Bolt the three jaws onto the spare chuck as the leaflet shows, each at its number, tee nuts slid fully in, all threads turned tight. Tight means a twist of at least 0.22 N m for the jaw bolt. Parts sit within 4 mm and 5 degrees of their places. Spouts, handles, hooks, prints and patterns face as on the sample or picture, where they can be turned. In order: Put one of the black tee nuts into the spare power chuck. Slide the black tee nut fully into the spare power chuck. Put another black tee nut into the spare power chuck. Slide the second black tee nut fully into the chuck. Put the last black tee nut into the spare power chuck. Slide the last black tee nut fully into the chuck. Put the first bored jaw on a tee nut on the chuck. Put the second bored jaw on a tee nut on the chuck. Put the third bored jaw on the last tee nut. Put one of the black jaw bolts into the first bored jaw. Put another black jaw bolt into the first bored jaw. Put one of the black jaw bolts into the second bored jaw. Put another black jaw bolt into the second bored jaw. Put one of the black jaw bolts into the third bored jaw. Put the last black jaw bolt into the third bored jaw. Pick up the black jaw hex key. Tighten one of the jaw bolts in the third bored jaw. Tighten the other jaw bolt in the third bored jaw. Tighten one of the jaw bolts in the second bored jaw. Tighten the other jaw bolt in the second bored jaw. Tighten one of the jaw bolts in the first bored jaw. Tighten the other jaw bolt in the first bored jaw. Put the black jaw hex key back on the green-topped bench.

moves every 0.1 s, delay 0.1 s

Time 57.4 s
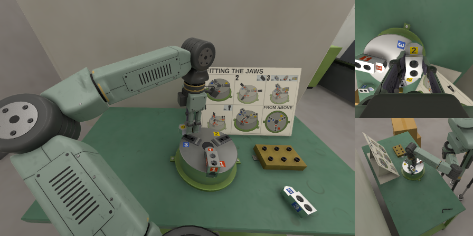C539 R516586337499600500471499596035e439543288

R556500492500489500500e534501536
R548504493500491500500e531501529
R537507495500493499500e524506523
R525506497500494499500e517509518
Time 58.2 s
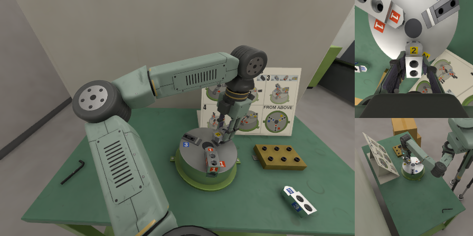C539 R544590333499600500453500588035e459546309

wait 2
R500499499
R500501499501500499500
R500503499
R500504499500499499500
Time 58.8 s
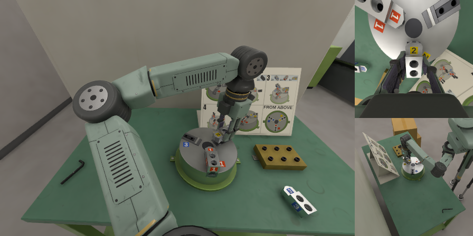C539 R544590333500600501453499588035e459546309

R500505500
R500505500
R500503500
hold
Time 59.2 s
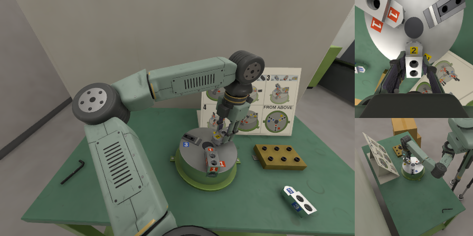C539 R544593333500600500453500588035e458548309

R500501500
hold
R500500500
R500499500500500500500
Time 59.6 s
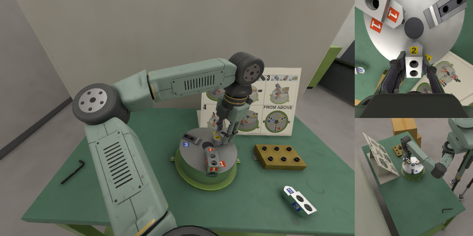C539 R544593333500600500453500588035e458548309

R500500500500500500511
hold
hold
hold
hold
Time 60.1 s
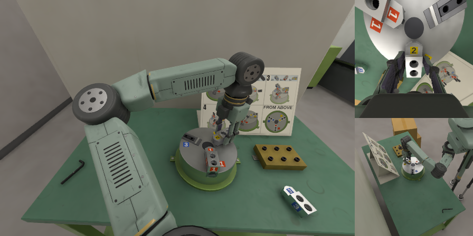C539 R544593333500600501453500588046e458548309

hold
R500495500
R500489500
R500482500
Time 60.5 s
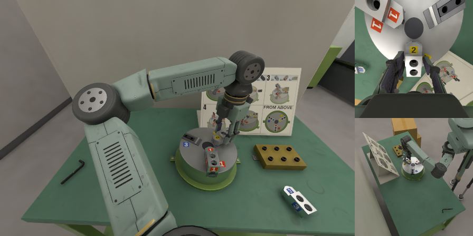C539 R544591333500600501453500588046e458547309

R501479499
R504482496501497500500
R509489492503493501500
R517495484505487501500e513492504
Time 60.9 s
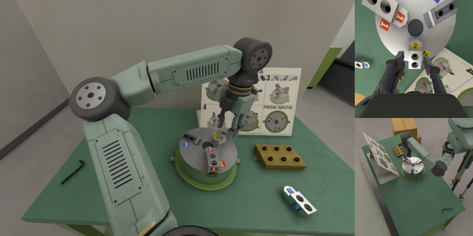C539 R546584331500600502448498586046e460542307

R526499476508481501510e520492508
R534501469511475501500e530491512
R539503464513470500500e542493516
R542507461514468498500e551496519
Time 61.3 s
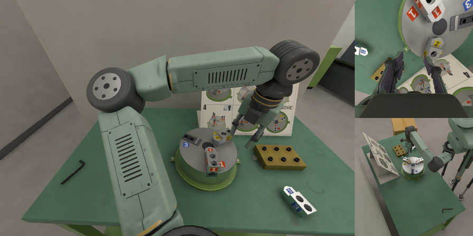C539 R557584321496599515426487567054e468540311

R542512461514467496500e559495516
R543517461515468494500e566496513
R541522462515469493500e572499508
R542527461515470492500e577499501
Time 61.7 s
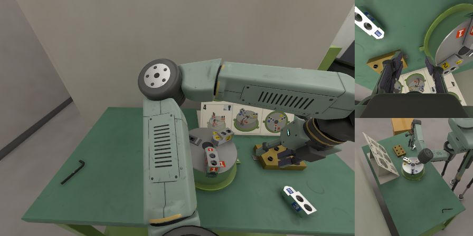C539 R577591302490593535403483516056e502537318

R539528464515472491500e577505496
R535526467514476491500e569505491
R528522473511481492500e555501486
R518514483507488493500
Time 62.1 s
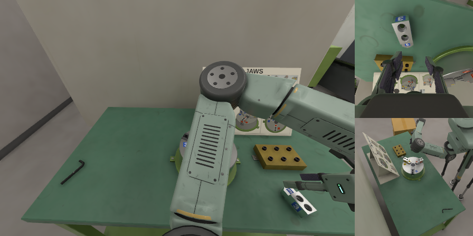C539 R591601289485587548402493482056e526538315

R511508489504492495500
R506504495
hold
hold
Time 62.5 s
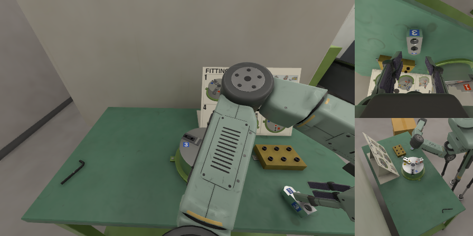C539 R595604285485585551404500472056e536538311

hold
hold
R500503500
R499507500
R499512500
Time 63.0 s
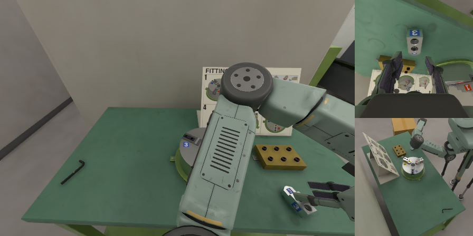C539 R595605285485585551404500472056e536538311

R500516500
R500519500
R500519500
R500514500
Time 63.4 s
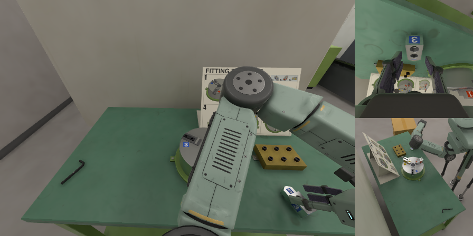C539 R595612285485585551404500472056e538540312

R500509500500500500460
R500505500500500500460
R500503500500500500460
R500501500500500500460
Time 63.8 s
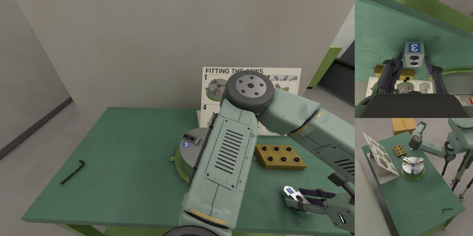C539 R595616285485585551404500472052e539542313

R500500500500500500460
R500500500500500500463
hold
hold
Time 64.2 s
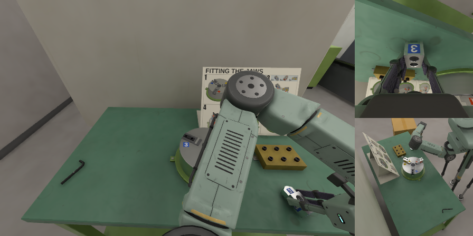C539 R595616285485585551404500472035e539543313

hold
hold
R500494500
R499486500
